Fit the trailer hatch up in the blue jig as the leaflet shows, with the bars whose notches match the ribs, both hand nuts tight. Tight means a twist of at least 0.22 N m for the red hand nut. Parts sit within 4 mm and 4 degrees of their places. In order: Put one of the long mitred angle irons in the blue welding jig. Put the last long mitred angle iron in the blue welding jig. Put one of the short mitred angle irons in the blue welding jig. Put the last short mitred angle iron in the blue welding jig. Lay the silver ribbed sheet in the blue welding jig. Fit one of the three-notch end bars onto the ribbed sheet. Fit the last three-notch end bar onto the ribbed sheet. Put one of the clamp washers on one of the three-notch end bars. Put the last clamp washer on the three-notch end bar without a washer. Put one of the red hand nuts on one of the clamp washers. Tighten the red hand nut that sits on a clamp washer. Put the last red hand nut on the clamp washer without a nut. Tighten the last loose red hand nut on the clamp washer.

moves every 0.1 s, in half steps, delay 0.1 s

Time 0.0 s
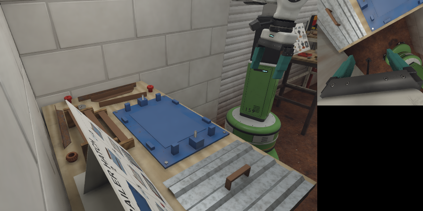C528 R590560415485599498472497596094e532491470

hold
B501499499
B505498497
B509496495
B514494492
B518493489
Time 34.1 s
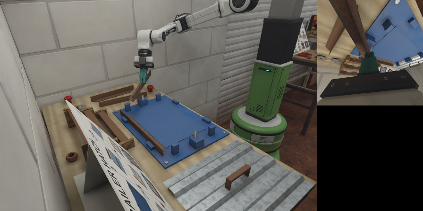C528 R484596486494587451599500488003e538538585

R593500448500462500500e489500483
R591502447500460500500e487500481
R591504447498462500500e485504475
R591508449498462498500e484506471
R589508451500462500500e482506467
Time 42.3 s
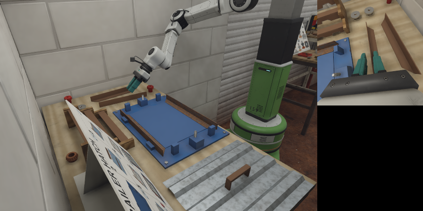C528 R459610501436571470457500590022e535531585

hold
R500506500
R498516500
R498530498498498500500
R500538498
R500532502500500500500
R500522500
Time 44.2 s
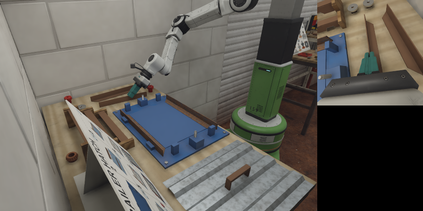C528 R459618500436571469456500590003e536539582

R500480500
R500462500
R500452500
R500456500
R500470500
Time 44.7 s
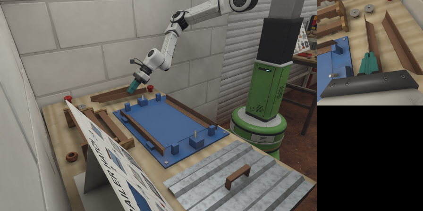C528 R459610500437571469456500590003e535531584

R500486500
hold
hold
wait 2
R506482496
R513466487
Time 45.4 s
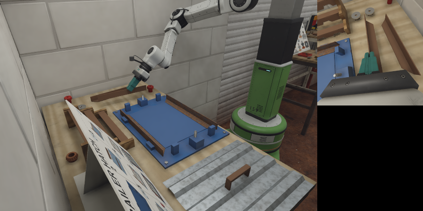C528 R459606500437571469456500590003e534529585

R528452468
R545448447500498502500
R560452429500496502500
R567460422498494502500
R569470420e480512463
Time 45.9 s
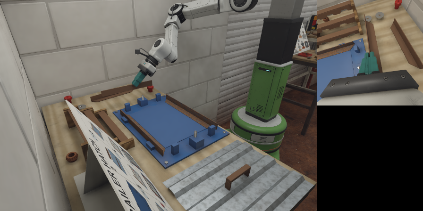C528 R472596485437571468454500589003e530523580

R571478418500496502500
R573482416500496502500
R571484418500496502500
R571488418498496500500
R573492416498496500500
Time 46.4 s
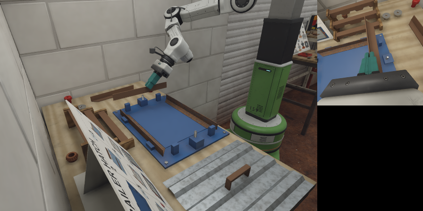C528 R492591461438570465452500587003e523527565

R573494416500496502500
R573496416500494502500
R573498416
R573498418498496500500
R573502418498496502500
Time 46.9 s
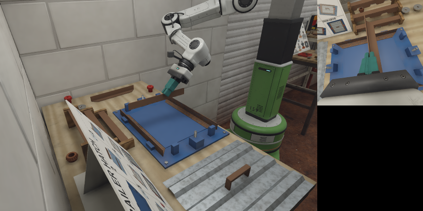C528 R510591440439570463449500586003e520534541

R571506418500496502500
R571510416500496502500
R573512418498496500500
R571520420498496500500
R567530426500496502500
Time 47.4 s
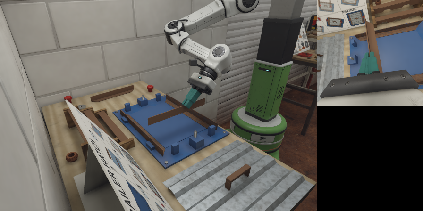C528 R529595418440570461446500584003e524542514

R552544443500496502500
R534554464
R515544483
R504526494
R500510502
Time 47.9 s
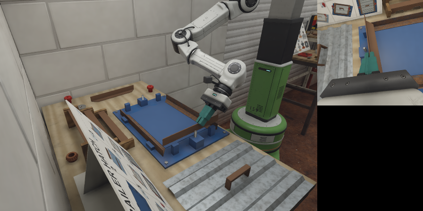C528 R537607409441570461445500583003e530549504

hold
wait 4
R500498500
R500500500
R502504498
R504506496
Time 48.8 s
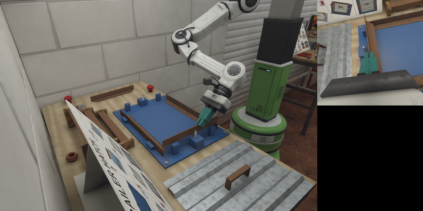C528 R537608409441570461445500583003e530549504

R502512498
R502516500
R502522500
R502526500500502500500
R500524500
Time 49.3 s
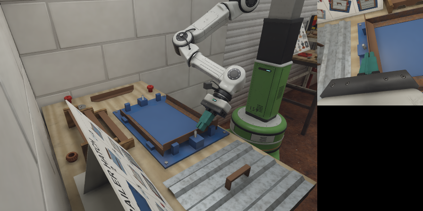C528 R537614408441570461445500584003e532552503

R500516500
R500510500
R502504502
R502500502
hold
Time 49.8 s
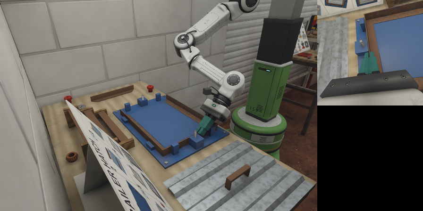C528 R537616408441570461445500584003e533553503

R500500500
hold
hold
R500502500500500500514
R500502500500500500511
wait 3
R500498500
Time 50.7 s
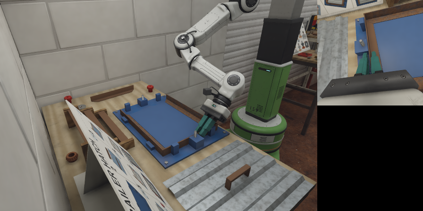C528 R537617408441570461445500584014e533553503

hold
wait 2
R500490500e494490498
R500478500
R498460502
R491444510500500500508
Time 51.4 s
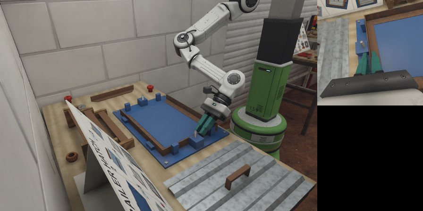C528 R537614408441570461445500584014e531551503

R474438531
R455442553502500498500
R442454569502500496500
R435468574502500494500
R433478578504500494500
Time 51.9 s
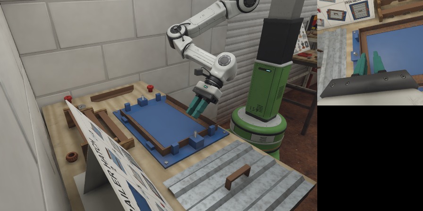C528 R527599421442572461445500583022e523542521

R433482578504500496500
R433486578504500496500
R431488580504500496500
R431490580502500496500
R433492580502500494500
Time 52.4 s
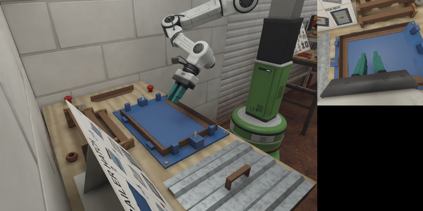C528 R509595442445575464445500583022e520532546

R433494580504500494500
R431496580504498496500e509454579
R431498580502498496500
R431498580502500494500
R433498580504500494500
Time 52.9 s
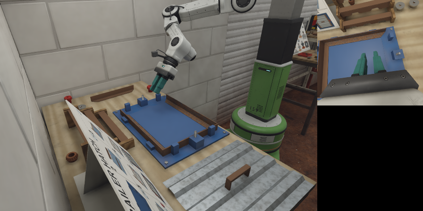C528 R489594466449579466444500583022e523521567

R433500580504500496500
R433502580502500496500
R431504580502500496500
R431504580504500496500
R433504580504500494500
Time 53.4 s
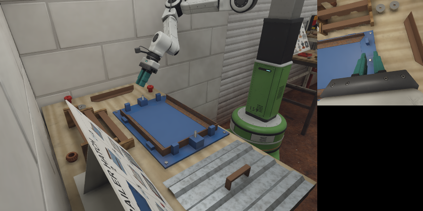C528 R472595486452582468444500583022e527511578

R433506580
R433508580502500496500
R433512578504498496500
R431514578504498496500e498488496
R433520578502500494500e502516504
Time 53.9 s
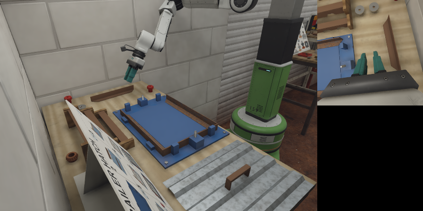C528 R452598510456585470443500582022e528503580

R437528576502502496500e502536506
R448540561502500498500e496538494
R463552546
R479540523502500500500
R495528510
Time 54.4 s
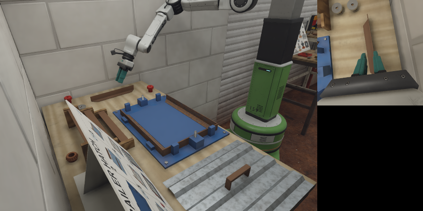C528 R440608524458586471443500582022e527511578

R500512502
hold
hold
hold
hold
R500504498
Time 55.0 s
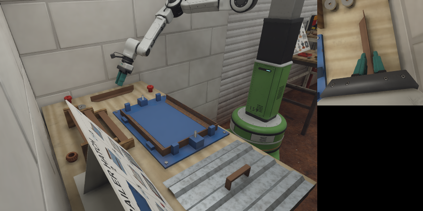C528 R440610524458586472444500583022e527513578

R500510498
R500520498
R500528498500500498500
R500532498
R500532500
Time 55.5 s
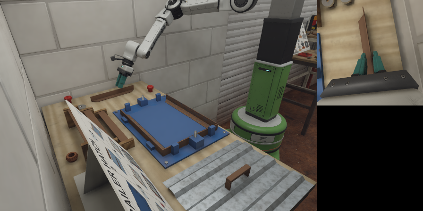C528 R440615524459587472443500582022e526517576

R500524502
R502516500
hold
hold
hold
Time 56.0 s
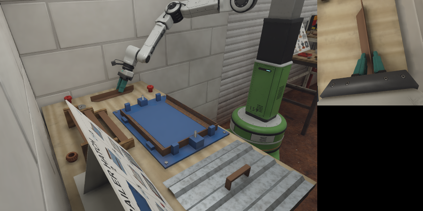C528 R440620524459587472443500582022e526520575

R500498500500500500478
hold
hold
R500500500
hold
hold
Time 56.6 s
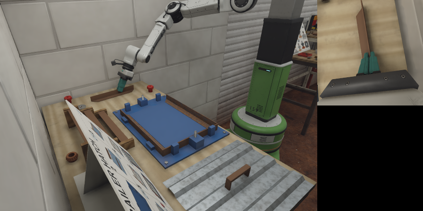C528 R440620524459587472444500583003e526520575

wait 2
R500492500
R500480500
R500462500
R500452500500500502500
R500458500
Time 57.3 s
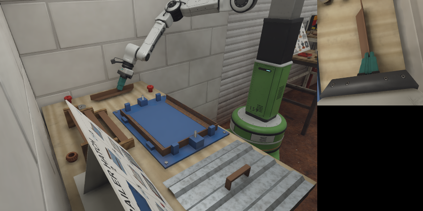C528 R440615524460587472443500582003e526515576

R500470500
R500482500
R500492500
hold
hold
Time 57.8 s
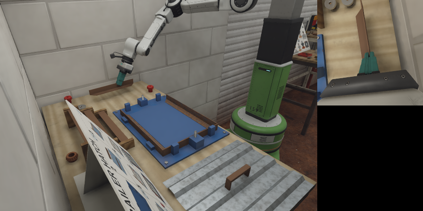C528 R440610524459587472444500583003e527512577

hold
R500482496
R503466486498500502500
R506448462
R512440437
R523442415
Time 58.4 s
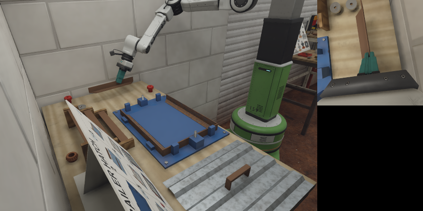C528 R441602518459587472444500583003e526507577

R534454408e488472473
R548466407e486484473
R560476409e491498479
R573484420498502500500e496510494
R588498431e500522502
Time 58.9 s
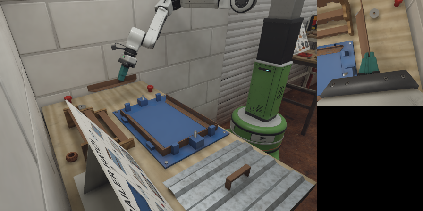C528 R453593494459587472444500583003e524504572

R595498448
R602516462
R604524476
R599536488
R576552495
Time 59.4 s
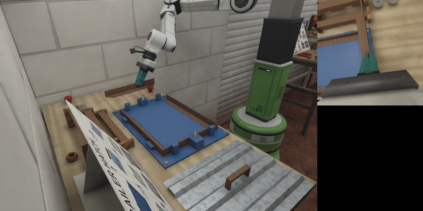C528 R479597483459587472445500583003e526514575

R548562499500500500500
R522548501
R508528500
R500510500
R500502500
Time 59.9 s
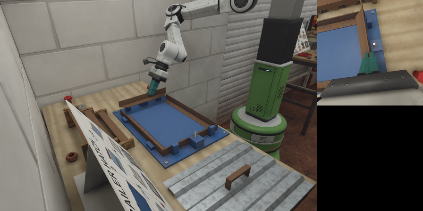C528 R488609482459587473445500583003e527524575

hold
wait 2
R502498502
hold
R500502504
R498506506
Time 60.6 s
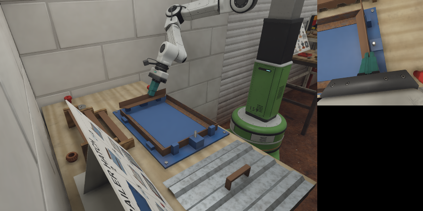C528 R488609483459587473445500583003e527525576

R498510504
R500516502
R500522500
R500526500
R500522500
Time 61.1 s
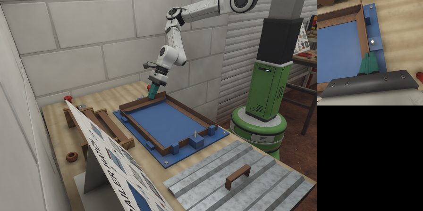C528 R488615483459587473445500583003e528529575

R500516502
R500510502
R500506500
R500500500
hold
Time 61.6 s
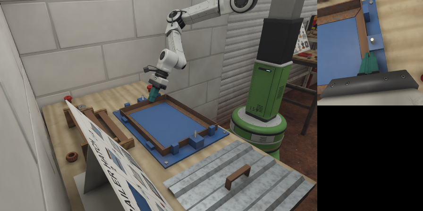C528 R488618483459587472445500583003e529531575

hold
R500500500500500500515
R500500500500500500511
hold
hold
hold
R500500500
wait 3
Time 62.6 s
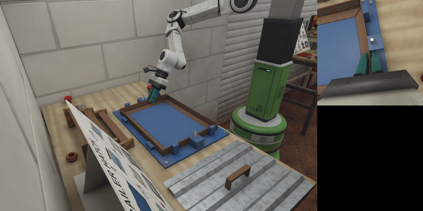C528 R488618483459587472445500583014e529531575

hold
R500490500
R502478500
R502456498
R504440492500502498522
R513438479502514496500
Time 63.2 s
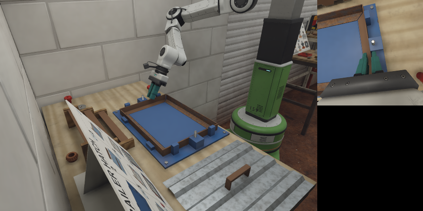C528 R488610482459587473445500584014e527525575

R522444463504524492500
R527458458507532488500
R527470458507536488500
R529480458505536486500
R529482458505536486500
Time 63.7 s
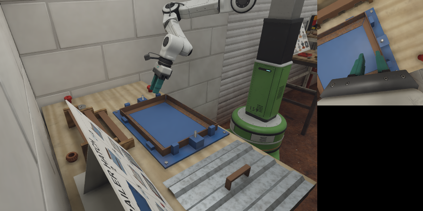C528 R495599472462592488471501596036e520521561

R527484458503536486500
R527486456503536488500
R529488456501534488500
R531490456501534486500
R531490456499536486500
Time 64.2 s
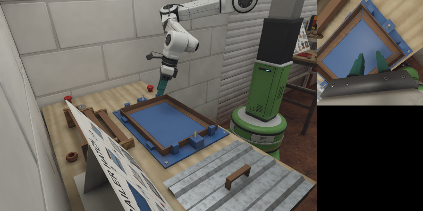C528 R502596460472596500504501600036e517523544

R529490454499536486500
R529492452499536486500
R531492452497536488500
R531492452495534488500
R531494452495534488500
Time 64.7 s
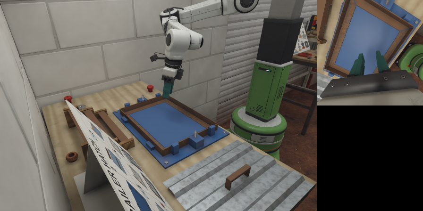C528 R510594447485599505537501593036e517527530

R529494452495536488500
R529494452493536488500
R529496452493536490500e508510462
R529496450493534490500e508508462
R529496448491534489500e510514467
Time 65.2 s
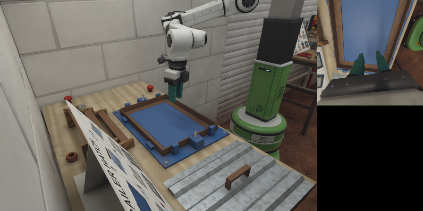C528 R518593434497600502566500575036e519531518

R529496448489536491500e510516471
R529496450489536491500
R529496450489536491500
R527496448488536493500
R527498448488534493500
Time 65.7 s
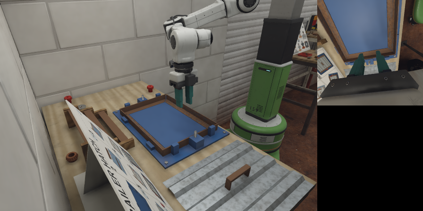C528 R526592419504600491587501549036e522536511

R527498448486534493500
R527498450486536495500
R527498448486536497500
R525500447486534497500e516516475
R525500447486534497500e516514473
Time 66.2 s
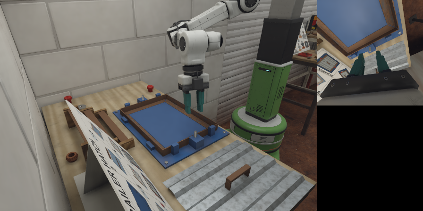C528 R533592405503597478598501518036e527541504

R523500447486536499500e518516473
R525500447486536499500
R525500449486536501500
R523500449486536501500
R523502449486536503500
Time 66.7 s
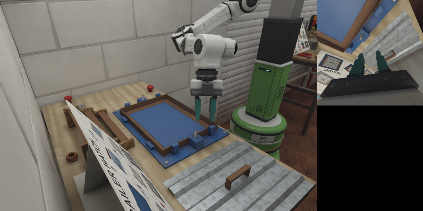C528 R539592391494594466599500484036e532546495

R523504449486534503500
R523502449486534503500
R521502449488536505500e533508458
R521502449488536507500e535504454
R521504451488536507500e541506454
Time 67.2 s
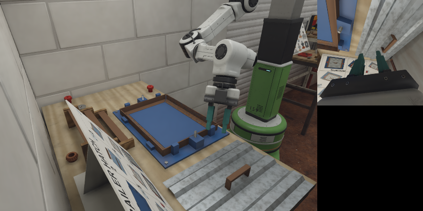C528 R545593377478589460588501453036e541550484

R521506453488536507500e545508453
R521506453487534509500e549504449
R521508453489534509500e555500445
R523510453489536509500e564496442
R523518451489534509500e570492438
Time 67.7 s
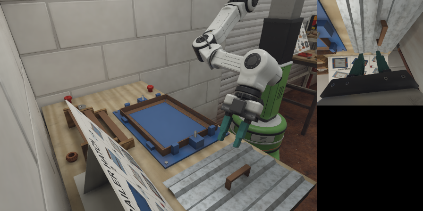C528 R550595364458582462567500426036e556550469

R523532451491528510500
R523544455496520508500
R516540473498510504500
R504526492
R498512502
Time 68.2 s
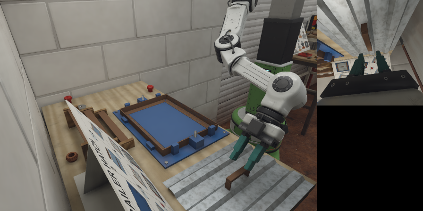C528 R554604355448579466555500416036e572549459

hold
R500500500
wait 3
R500508500
R500518500
R500532500
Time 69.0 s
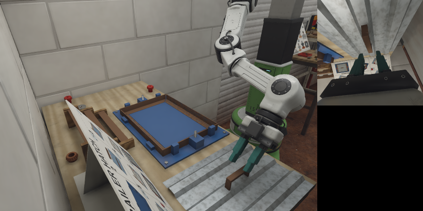C528 R554606355448579466555500417036e573550459

R500540500500500498500
R502536500
R502522500
R500510500
hold
